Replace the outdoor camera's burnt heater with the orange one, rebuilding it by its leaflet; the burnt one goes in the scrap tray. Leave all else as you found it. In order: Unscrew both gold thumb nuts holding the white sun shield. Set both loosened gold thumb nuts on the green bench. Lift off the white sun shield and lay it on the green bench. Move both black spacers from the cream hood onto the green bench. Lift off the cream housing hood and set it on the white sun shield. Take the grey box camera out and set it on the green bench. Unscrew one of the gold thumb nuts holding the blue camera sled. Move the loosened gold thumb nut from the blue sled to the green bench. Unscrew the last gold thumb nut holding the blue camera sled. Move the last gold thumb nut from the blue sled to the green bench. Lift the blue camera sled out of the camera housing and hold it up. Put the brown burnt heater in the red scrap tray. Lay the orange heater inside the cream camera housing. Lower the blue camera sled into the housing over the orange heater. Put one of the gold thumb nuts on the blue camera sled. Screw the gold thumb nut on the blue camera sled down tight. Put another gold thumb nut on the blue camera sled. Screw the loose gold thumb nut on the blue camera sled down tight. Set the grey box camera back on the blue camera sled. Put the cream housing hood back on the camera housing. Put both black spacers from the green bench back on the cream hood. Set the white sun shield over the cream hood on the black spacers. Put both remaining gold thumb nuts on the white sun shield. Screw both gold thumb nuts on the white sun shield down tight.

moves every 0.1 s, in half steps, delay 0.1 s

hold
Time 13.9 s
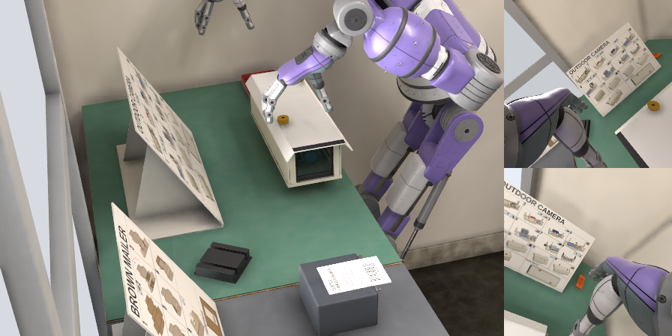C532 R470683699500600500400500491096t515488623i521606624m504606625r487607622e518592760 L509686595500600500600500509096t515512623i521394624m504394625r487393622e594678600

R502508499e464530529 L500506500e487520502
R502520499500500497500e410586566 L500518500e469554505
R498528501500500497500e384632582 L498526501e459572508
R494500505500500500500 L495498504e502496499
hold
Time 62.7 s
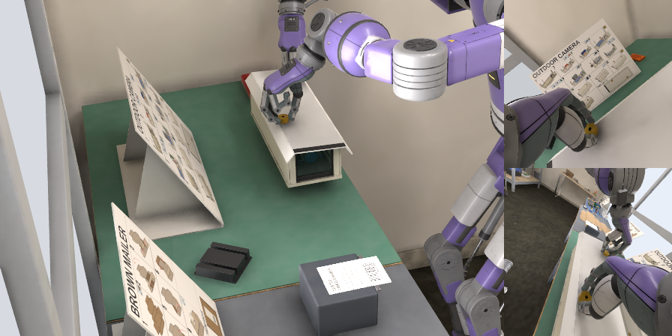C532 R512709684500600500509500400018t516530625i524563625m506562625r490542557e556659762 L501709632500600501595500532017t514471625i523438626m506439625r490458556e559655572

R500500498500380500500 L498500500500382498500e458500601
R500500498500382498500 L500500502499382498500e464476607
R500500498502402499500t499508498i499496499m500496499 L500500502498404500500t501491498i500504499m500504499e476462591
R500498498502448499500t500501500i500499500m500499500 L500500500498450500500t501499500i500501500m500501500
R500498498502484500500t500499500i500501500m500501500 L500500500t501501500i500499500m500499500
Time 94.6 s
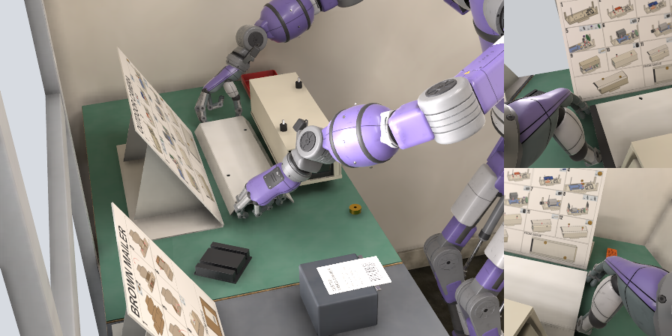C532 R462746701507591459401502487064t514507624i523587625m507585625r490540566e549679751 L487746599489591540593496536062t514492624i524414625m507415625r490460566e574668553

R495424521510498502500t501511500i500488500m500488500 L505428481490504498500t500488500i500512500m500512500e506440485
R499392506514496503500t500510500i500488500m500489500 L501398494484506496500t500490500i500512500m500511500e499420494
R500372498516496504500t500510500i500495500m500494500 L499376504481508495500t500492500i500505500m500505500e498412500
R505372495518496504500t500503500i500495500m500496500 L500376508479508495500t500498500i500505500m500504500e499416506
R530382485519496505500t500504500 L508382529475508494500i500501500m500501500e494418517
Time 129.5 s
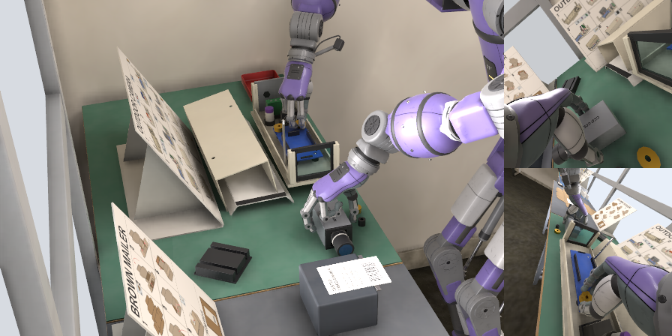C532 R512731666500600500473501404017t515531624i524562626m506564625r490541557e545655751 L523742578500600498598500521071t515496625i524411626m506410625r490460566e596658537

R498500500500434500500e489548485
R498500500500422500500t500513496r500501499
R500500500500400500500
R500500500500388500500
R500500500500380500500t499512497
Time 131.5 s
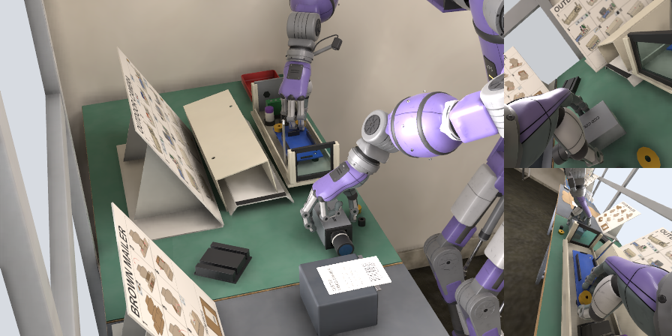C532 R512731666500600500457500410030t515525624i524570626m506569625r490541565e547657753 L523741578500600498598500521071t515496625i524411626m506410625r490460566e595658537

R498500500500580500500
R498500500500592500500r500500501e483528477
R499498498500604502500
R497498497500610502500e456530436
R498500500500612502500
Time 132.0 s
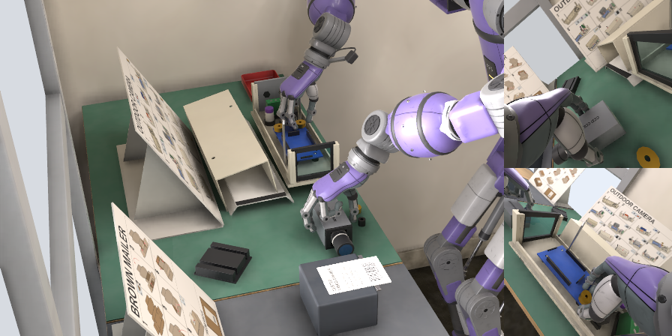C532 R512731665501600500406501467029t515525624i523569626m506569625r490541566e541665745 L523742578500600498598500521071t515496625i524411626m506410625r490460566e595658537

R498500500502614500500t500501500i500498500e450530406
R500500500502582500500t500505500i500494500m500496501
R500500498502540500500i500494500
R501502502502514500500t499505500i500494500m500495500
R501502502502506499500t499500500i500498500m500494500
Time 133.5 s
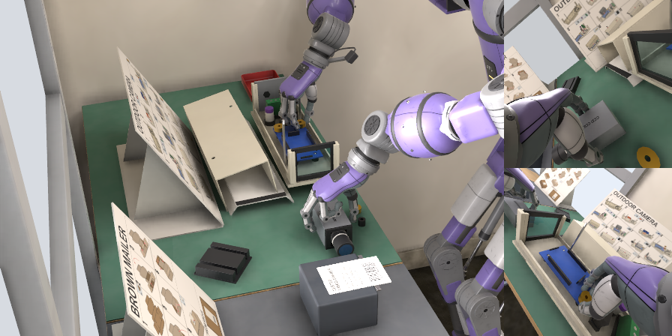C532 R512731665500600501433501426017t515530624i524563626m506562625r490541560e546659752 L523742578500600499598500521071t515496625i524411626m506410625r490460566e596658537

R502500500498434500500
R500500500498436500500r500501497
R500500500500436500500
R500500500500436500500e492526490
R500500500500436500500r500501499e492550490
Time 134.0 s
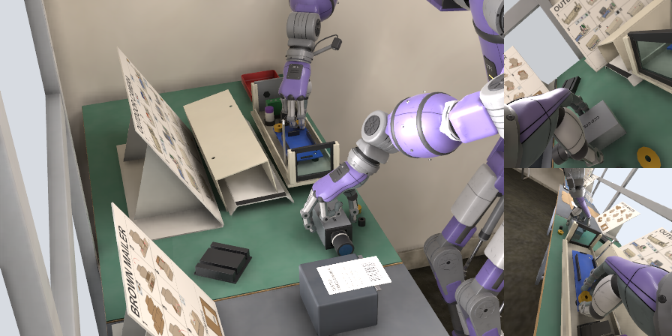C532 R512731665500600501484501401017t515530624i524563626m506562625r490542556e545656751 L523742578500600498598500521071t515496625i524411626m506410625r490460566e595658537

R500500500500430498500e490560483
R500500500500410500500
R500500500500394500500
R502500500500384500500
R502500500500394500500e456508416
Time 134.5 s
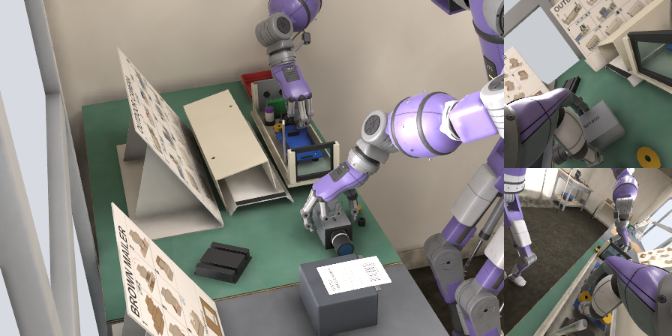C532 R512731665500600500553500415017t515530624i524563626m506562625r490542556e537667739 L523742578500600498598500521071t515496625i524411626m506410625r490460566e595658537

R502498500500434500500
hold
hold
hold
R500500500502502500500t500511497i499493498m500496498
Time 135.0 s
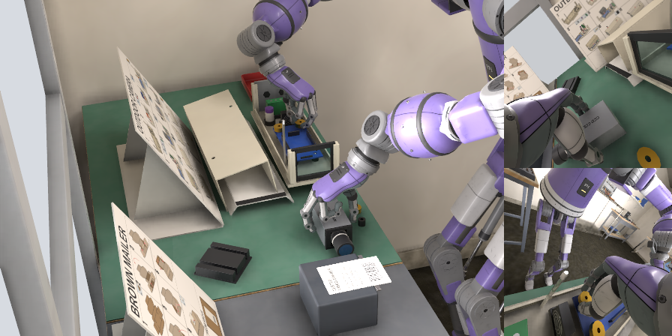C532 R512731665500600499582500442017t515529625i524562626m506561625r490542556e534667732 L523742578500600498598500521071t515496625i524411626m506410625r490460566e596658537

R500500500502504500500t500503499i500498499m500499499
Rt500499500i500501500m500501500
R500500502500512500500t500499500i500502500m500502500
R500500502500548500500t500499500i500502500m500502500
R501500502500588502500t500498500i500502500m500503500e536490574
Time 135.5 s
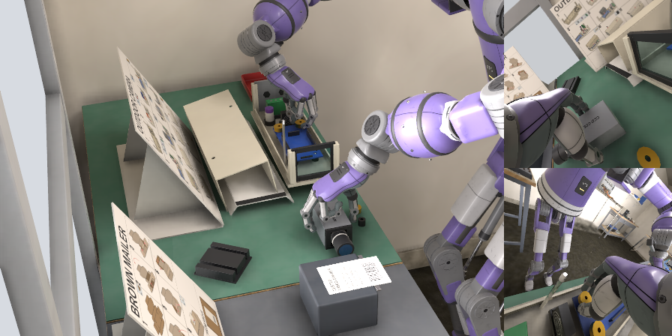C532 R512731665500600500572500431022t515527625i524564626m506563625r490542556e536667735 L523742578500600499598500521071t515496625i524411626m506410625r490460566e596658537

R501500502500610502500t500495500i499507500m500506500r500499502
R502500500500610502500t500496500i499505500r500499505e546476575
R500500500500598500500t500499500r500498507e535468553
R500498500498584500500i500500499
R500500500498576500500r500499505
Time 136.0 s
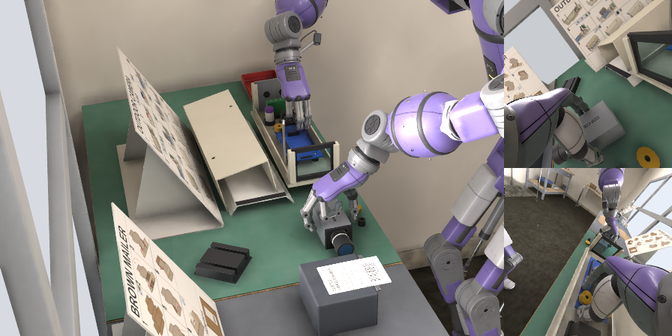C532 R512731666500600502493502400031t515524625i523570626m506569625r490540562e545661751 L523742578501600499598500521071t515496625i524411626m506410625r490460566e595658537

R500498500498574501500e513478515
R502500499500570500500
R500500498500568500500
R500502500500576500500r500500501
R498500500500588502500
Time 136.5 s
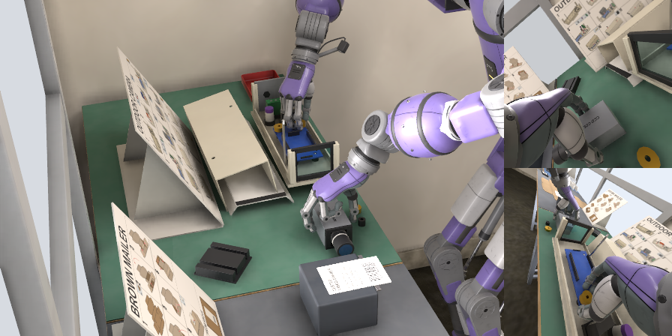C532 R512731666501600501440501420030t515524625i524569625m506569625r490540565e547661753 L523742578500600499598500521071t515496625i524411626m506410625r490460566e595658537

R498498500500598502500
R499498498500608502500e460530443
R499498498500612502500
R499500498500614502500e448530406
R500502500502598500500t500505500i500497500m501496500
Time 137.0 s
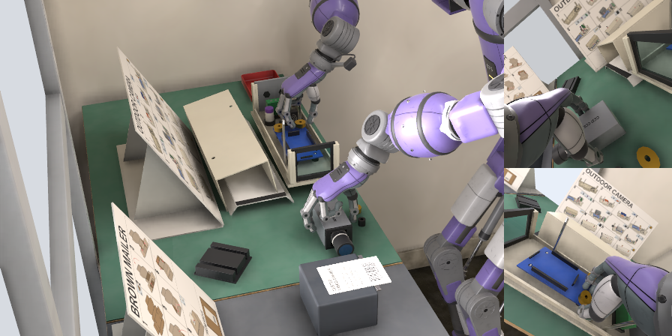C532 R512731665500600499400500498030t515524625i524569625m506569625r490540566e538669739 L523742578500600498598500521071t515496625i524411626m506410625r490460566e595658537

R500500500502560500500t500506500i500496500
R500500500502524500500t500506500i500496500m500495500
Rt500505500i500496500m500495500
R500502502502504499500t500500499i500496500m500498500
R500502502500506498500i500496500m500500499
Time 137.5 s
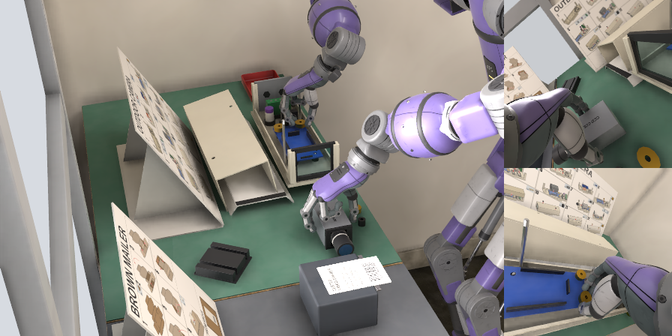C532 R512731665499600500406499535020t515529625i524564625m506565626r490540566e535672731 L523741578500600498598500521071t515496625i524411626m506410625r490460566e596658537

R500502500500488500500t500505499i499500500m500498499
R500500500500442500500t500511498i499499500m500496499r500500498e519478550
R500500500500402500500t501514497i499497499m500494499r500500497
R500500502500384500500t500514496i500495498m499494498r500500497
R500500502500386500500t500514496m499493497r500500497e550464584
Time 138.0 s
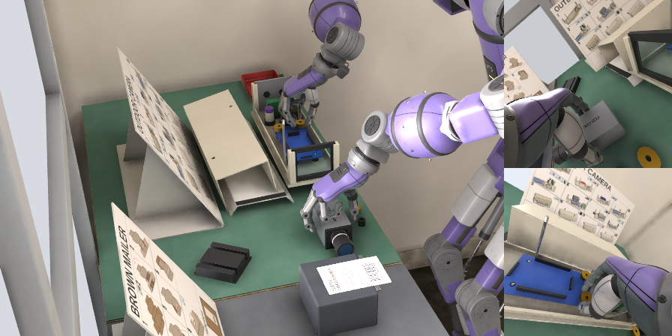C532 R512731665500600500400500491018t516531624i523563625m507564626r490540564e541667744 L523741578500600499598500521071t515496625i524411626m506410625r490460566e595658537

R500500502500390500500t499515495i499494498r500500497
R500500502500396498500r500500497e527456541
R500500502498412500500t499514496r500500497
R498500501498426500500m500492497r500501497
R498500501498430500500
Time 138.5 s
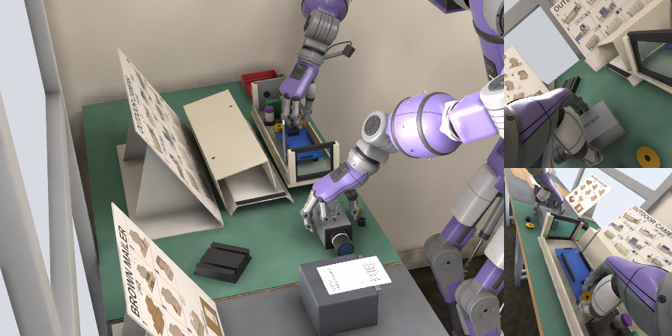C532 R512731666500600501449501414017t517532624i523563625m506564625r490540559e547658753 L523742578500600498598500521071t515496625i524411626m506410625r490460566e595658537

R498500500500432500500
R496500499500434500500t498514496r500501498
R496498499500432498500e489534485
R498500500499426498500
R498500500499410498500r499501499
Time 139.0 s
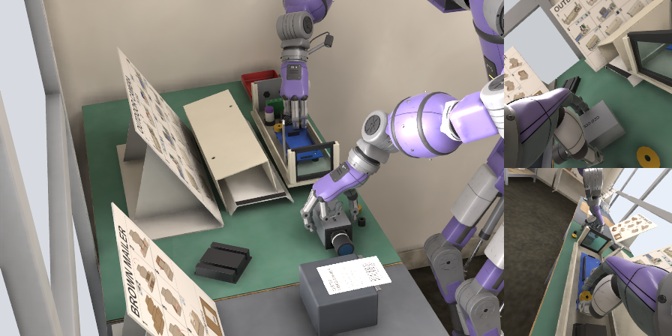C532 R512731666500600501501501400017t516531624i523563625m506564625r490542556e544661749 L523741578500600498598500521071t515496625i524411626m506410625r490460566e595658537

R499500498500394500500
R499500498500386500500
R500498498500392498500t498510497i500496499m500495498
R500498498500434498500t499503500i500499500m500498500
R501498496500478498500t500499500i500501500m500501500
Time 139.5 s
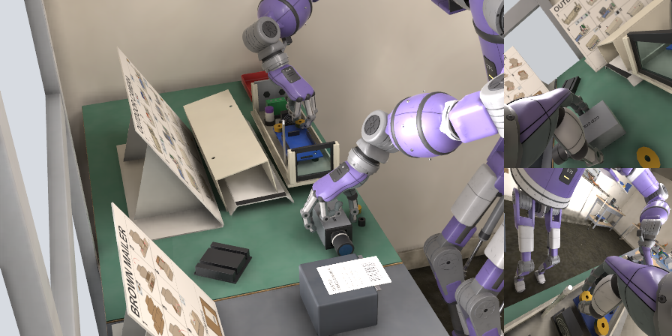C532 R512731666500600500579500439018t516531625i523563625m506564625r489543556e534667732 L523742578501600498598500521071t515496625i524411626m506410625r490460566e595658537

R500500498500500500500t500499500i500502500m500502500
R500500498500514500500t500499500i500502500m500502500
R500500500502552500500t499499499i500503500m500503500e518492543
R502500500502590500500t499497499i500503500m500503500
R501500502500608500500e546484583
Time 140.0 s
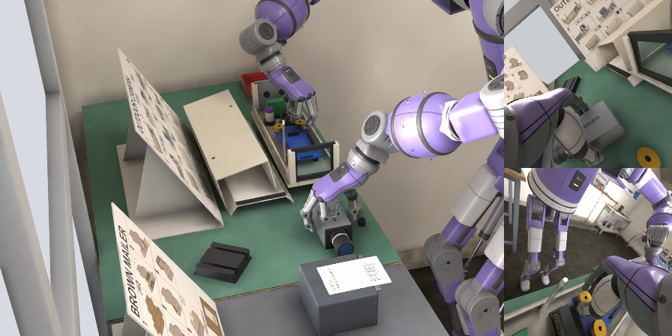C532 R512731665500600501557501418025t516527624i523567625m506567625r489543556e538666740 L523742578501600499598500521071t515496625i524411626m506410625r490460566e595658537

R500500502498612501500r500499501
R500498500498596501500t500498500r501498504e533464551
R500500498498580500500t499499500i500501500r501498506
R500498500500574500500r501499507
R502500500500572500500r500500506
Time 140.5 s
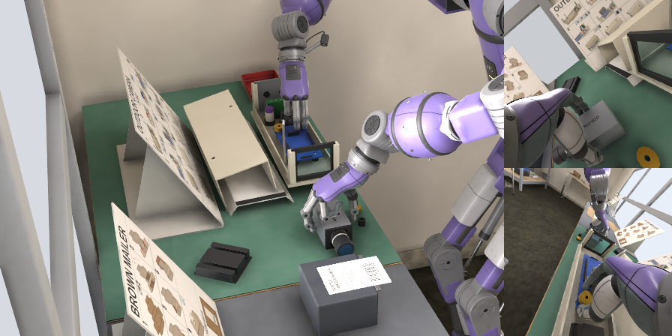C532 R512731666500600501478501402029t515525624i524568625m506568625r490540562e546659752 L523742578501600499598500521071t515496625i524411626m506410625r490460566e596658537

R502500500498570500500r500500504
R500500500498570500500e505508505
R498500500500576500500
R499500498500588502500r500500501
R499500498500602502500
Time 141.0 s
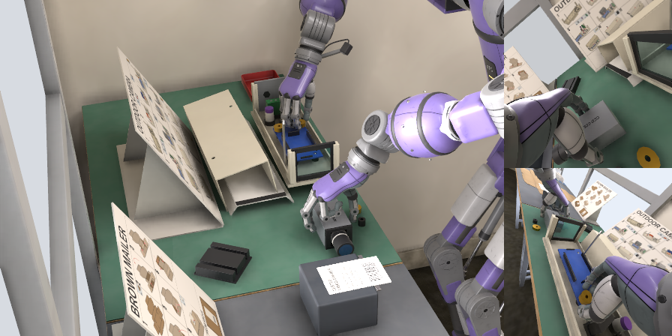C532 R512731666501600501422501437029t515525624i524569625m506568625r490540566e546662752 L523742578500600498598500521071t515496625i524411626m506410625r490460566e596658537

R498498500500610502500e459530439
R498500500500612502500
R498500500501614502500e448530406
R500502500502594500500t500504500i500496500m501495500
R500498500502552500500
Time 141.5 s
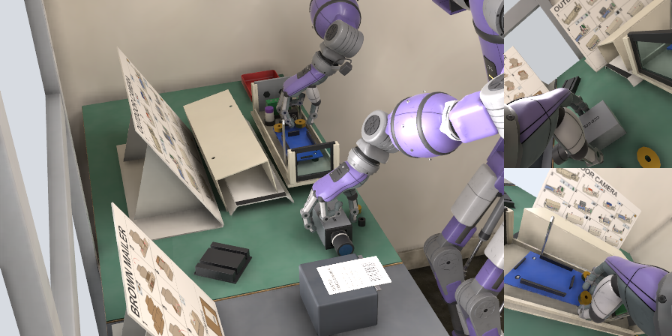C532 R512731665499600499403500526027t515525624i524568625m506568625r490540566e536670734 L523742578501600498598500521071t515496625i524411626m506410625r490460566e595658537

R500500500502522499500t500504500i500496500m500495500
Rt500503500i500496500m500495500
R500502500502504500500t500499500i500496500m500495500
R500502500500504500500t499500500i500501500m500499500
R502502500500484500500t500506498i500499499m500498498r500500499
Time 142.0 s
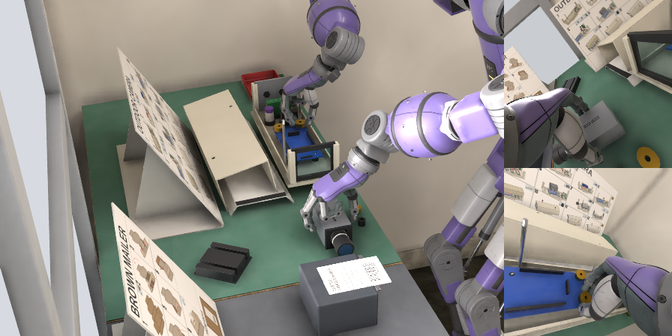C532 R512731666499600500407499536021t515527624i524563625m507562626r490540566e534671731 L523742578500600498598500521071t515496625i524411626m506410625r490460566e595658537

R502500500500438498500t501513497i499497499m499496497r500500497e520478552
R500500500500400498500i499495499m499494498
R500500500500384500500i499494498r500500497e550464594
R500500500498386500500t501511497i499493498m500494498r500500497
R502500500499390498500t500512497r500500497e541464559
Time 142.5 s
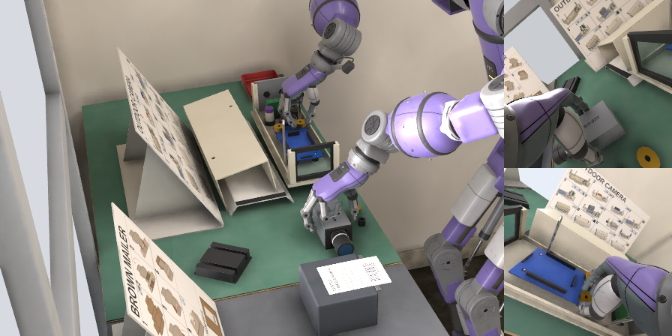C532 R512731666500600501405500469018t516530624i523564625m505562625r490540563e543664748 L523741578500600498598500521071t515496625i524411626m506410625r490460566e596658537

R502500500499398498500r500500497e526458537
R502500500498414500500r500500497
R502500500498426500500
R502500500500432500500r500501498
R500500500500434500500
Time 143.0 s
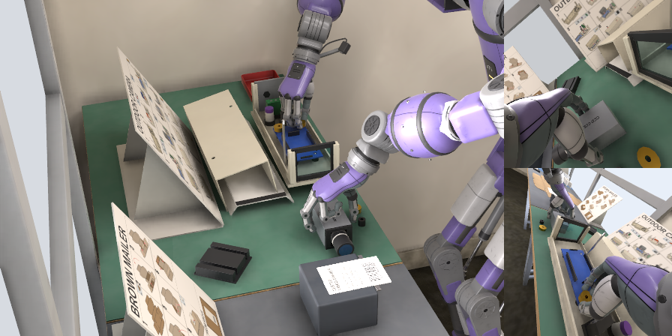C532 R512731666500600501456501410018t515531624i523564625m506562625r490541558e546656753 L523742578501600498598500521071t515496625i524411626m506410625r490460566e595658537

R500500500500434500500e489512487
R500500500500434500500r500501499e489538485
R500500500500428498500e485546478
R502500500500412498500
R502500500500394500500t500511497r499501499
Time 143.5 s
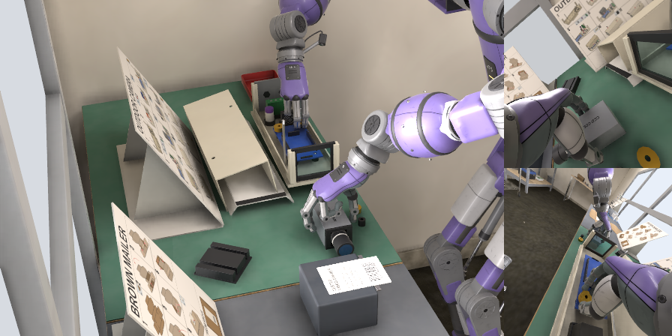C532 R512731666500600501516501401018t516531624i523564625m506562625r490542557e542663747 L523742578500600498598500521071t515496625i524411626m506410625r490460566e595658537

R502500500500384500500
R502500500500394500500e457510414
R502498500500434498500
hold
hold
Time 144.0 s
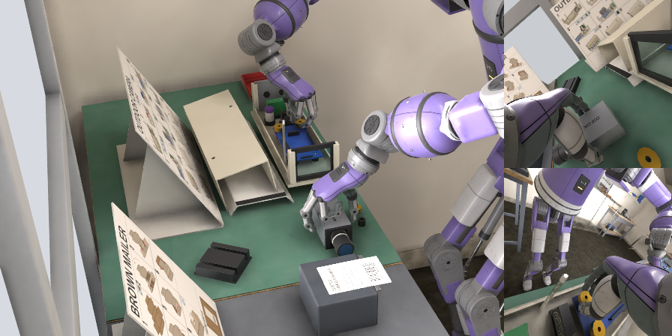C532 R512731665501600500582499442018t515530624i523563625m506561625r489543556e534666731 L523742578500600498598500521071t515496625i524411626m506410625r490460566e595658537

hold
R502500500501502502500t500509498i500496499m500496499
R502500500501504502500t500503500i500499500m500499500
Rt500499500i500501500m500501500
R501500502500512500500t500499500i500502500m500502500
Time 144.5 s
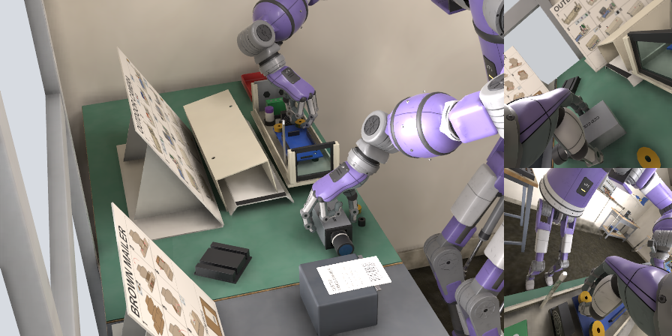C532 R512731665500600500581500441020t515528625i524564625m506562625r489543556e534666732 L523742578500600498598500521071t515496625i524411626m506410625r490460566e595658537

R500500502500548500500t500499500i500502500m500502500
R500500502500588502500t500498500i500503500m500503500e536490574
R501500502500608502500t501497500i500503500m500504500
R501500502500612502500e546474577
R500500500498598501500
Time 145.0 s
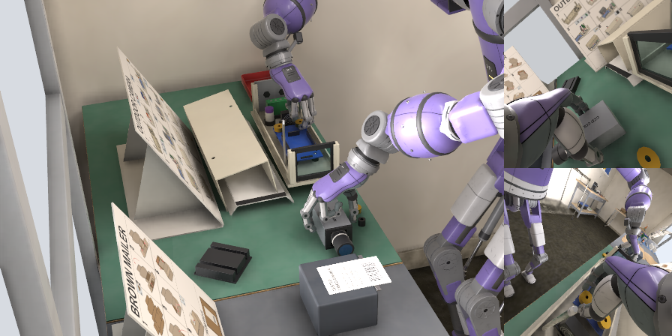C532 R512731666499600502523502403028t515525625i524568625m506567626r489543556e542663747 L523742578500600498598500521071t515496625i524411626m506410625r490460566e596658537

R499498498498584501500e526468537
R500498498498574500500m500502500r500498504
R500498500498572500500i500501500r500499505e511478513
R502500500498570500500r501499505
R500498498498570501500r501499505
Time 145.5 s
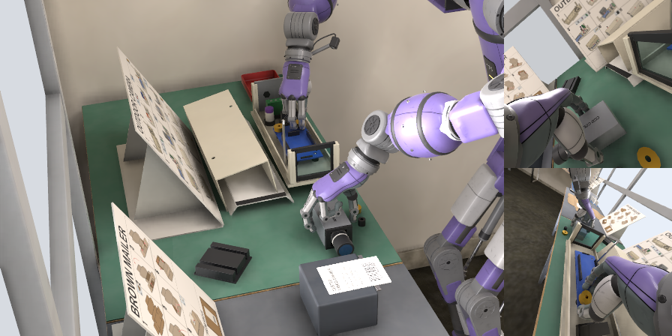C532 R512731666500600501462501408030t515524625i524568625m506569625r489542560e547658753 L523742578500600498598500521071t515496625i524411626m506410625r490460566e595658537

R502502500500576500500m501500500r500499505
R498500500500590502500r500499504e488528483
R496498499500600502500
R497498497500606502500
R499500498500612502500e449530420
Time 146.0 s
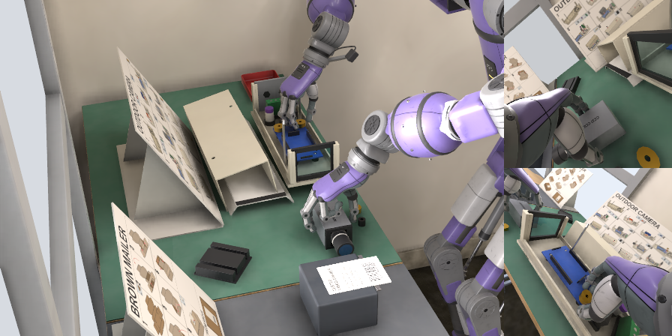C532 R512731666500600500409500459030t515524625i524569625m507569625r490540566e543665747 L523742578500600498598500521071t515496625i524411626m506410625r490460566e595658537

R500500498500616502500
R500500500502598500500t500506500i500496500m500495500
R500500500502560500500
R500500500502522500500t499506500i500496500m500494500
R502500500500508500500t499503500i500495500m500494500
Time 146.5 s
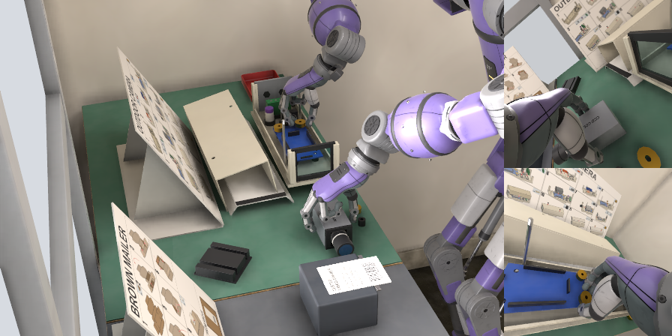C532 R512731665499600500406499534022t516528625i524566625m507565626r490540566e535671732 L523742578500600498598500521071t515496625i524411626m506410625r490460566e595658537

Rt500500499m500499499
R500502500500504498500t500502499i500499500m500498499e497494495
R500502500502486499500t500508498i499499499m499495498
R500500500502442500500t501513497i499497499m499493498r500500497
R500500502500404500500i499496499e538470583
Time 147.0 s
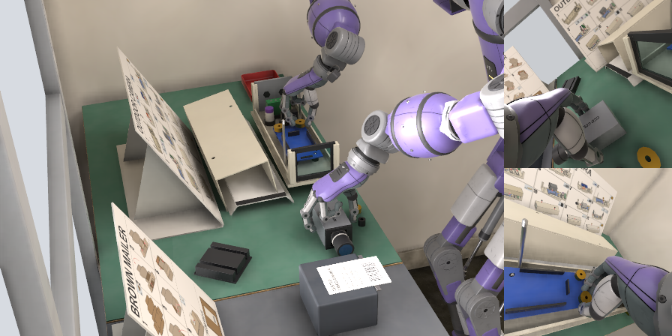C532 R512731665500600501402499520019t516530624i523563625m506563626r490540565e536669735 L523742578500600499598500521071t515496625i524411626m506410625r490460566e595658537

R501500502500388498500t500513497i500495499m500493498r500500497
R500500502500386498500t499514496m500493497r500500497
R500500500498388500500t498515496i499494498m500492497e544466566
R502500500498394500500r500500497e528456539
R501500502498410500500r500501497
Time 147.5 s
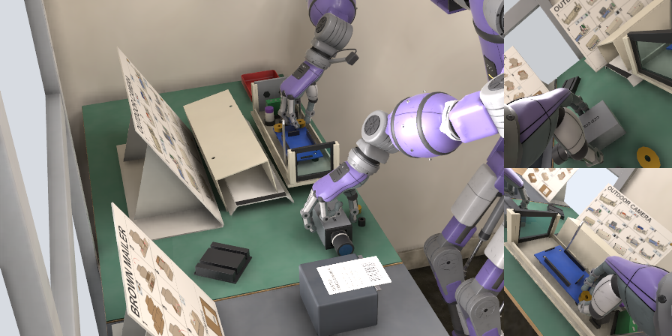C532 R512731666500600501422501437017t516531624i524563625m506563626r490540561e546660752 L523742578501600499598500521071t515496625i524411626m506410625r490460566e595658537

R500500502498426500500i499494498
R500500500498434500500
R498500500500436500500r500501498
R498500500500434500500
R498500500500434500500e491534487
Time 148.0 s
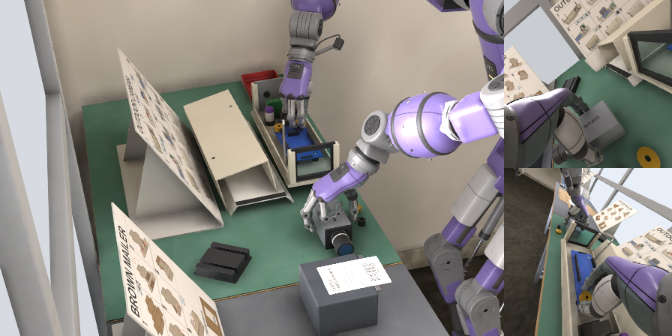C532 R512731666499600501475501403017t516531625i523563625m506564626r490542557e545655751 L523742578500600498598500521071t515496625i524411626m506410625r490460566e595658537

R500500500500430500500r500501499e488552483
R500500500500414498500
R500500500500394498500
R500500498500384500500
R500500498500388500500t499511497i499495499m500493498e455512411
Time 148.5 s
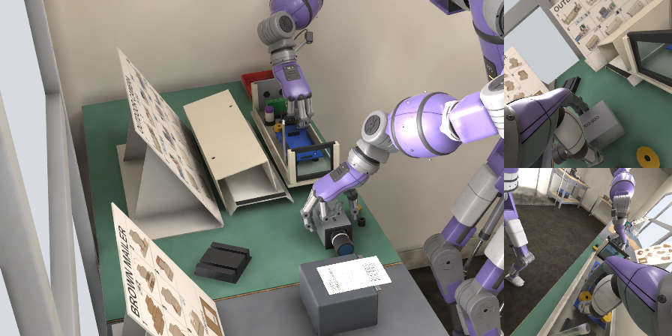C532 R512731666500600500549500413017t516531625i523563625m506563626r490543556e538665740 L523742578500600498598500521071t515496625i524411626m506410625r490460566e595658537

R502500499500424500500t499504499i500498500m500497499
Rt500500499i500501500m500501500
R502500500502498500500t500500499i500502500m500502500
R500500500502510500500t500500499i500503500m500503500
R500502500502544500500t500499500i500503500m500503500
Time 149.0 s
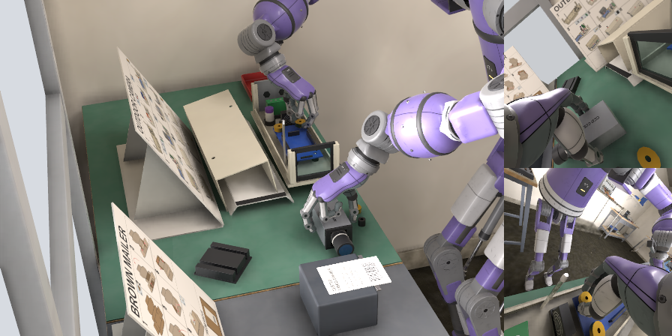C532 R512730666500600500580500440021t516528624i523564625m506565626r490543556e534666732 L523742578501600498598500521071t515496625i524411626m506410625r490460566e595658537

R500502500500584502500t500496500i500505500m500505500r500499501e533490569
R500500502500608502500t499496500r500498505
R500498502500612502500t499497500i500502500r500499505
R500498500498598501500t500499500r500499505e536466556
R500498500498582501500m500500499r500499505
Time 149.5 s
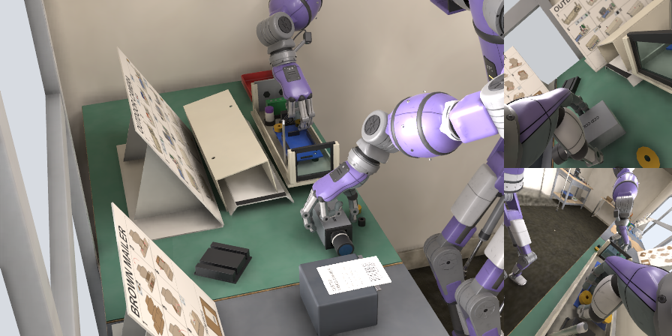C532 R512731666499600502508502400031t515524624i524569625m506570626r490541561e544661749 L523742578500600498598500521071t515496625i524411626m506410625r490460566e596658537

R500500500498574500500t500501500r500499505
R502500500498570500500e513480515
R502500500498568500500
R500498498500568500500
R500502498500572500500
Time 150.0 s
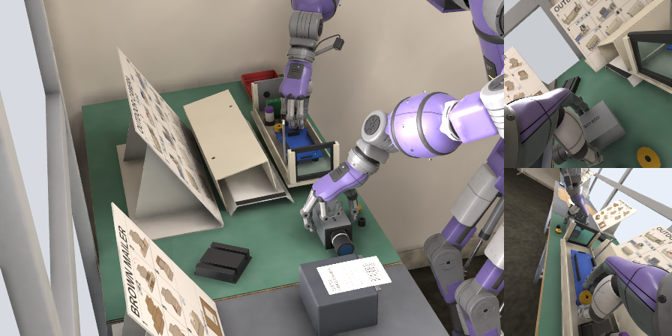C532 R512731666500600501448501414030t515525624i524569625m506570625r490540566e547658753 L523742578500600498598500521071t515496625i524411626m506410625r490460566e595658537

R499500498500584502500
R498498500500594502500e480528473
R496498499500604502500
R496500499500610502500e454528427
R498502500500614502500
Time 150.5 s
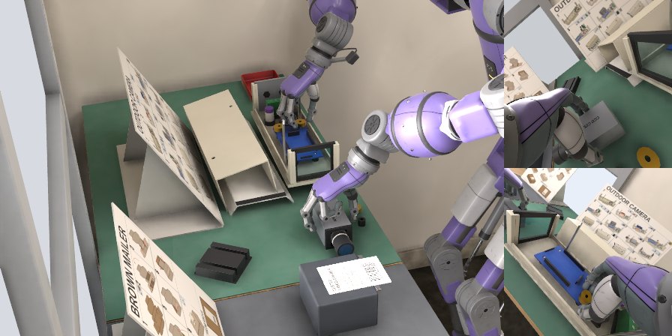C532 R512731666500600500402500482030t515525624i524569625m506570625r490540566e541665744 L523742578501600498598500521071t515496625i524411626m506410625r490460566e595658537

R500500500500606502500t500503500i500498500m500498500e455528411
R502500500502572500500t500505500i500496500m500496500
R500500500502530499500m500496500
R500500500502510499500t500505500i500496500m500496500
R500500500502506500500t500499500i500496500m500496500
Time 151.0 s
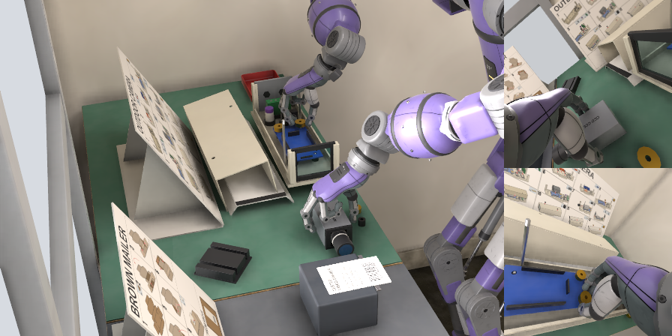C532 R512730665500600500406500534022t515528625i524565625m506566625r490540566e534669731 L523742578500600498598500521071t515496625i524411626m506410625r490460566e595658537

R500500500500506500500i500498500m500496500
R500502500500498500500i500501500m500496500
R500502500500456498500t500503500i500499500m500500499
R500500500500412498500t500508498i500496499m500498499r500500499e531472575
R502500500500386500500t501510498i499495499m500497499r500500497
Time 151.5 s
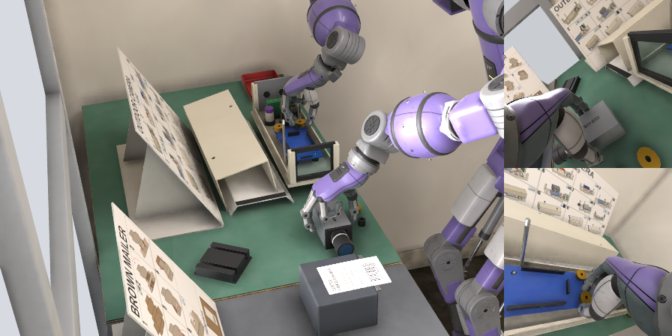C532 R512731665500600501400500508020t515529625i524564626m506563625r490540566e537667738 L523742578501600499598500521071t515496625i524411626m506410625r490460566e595658537

R502498500500382500500t500510498i499495499m500496499e552466591
R502498500500386500500t500510497i499494498m500495498r500500497
R502500500499394498500t500511497i499492498m500494498r500500497e533460545
R502500500499408498500t500512496m500493497
R502498500498424500500r500500497e503460505
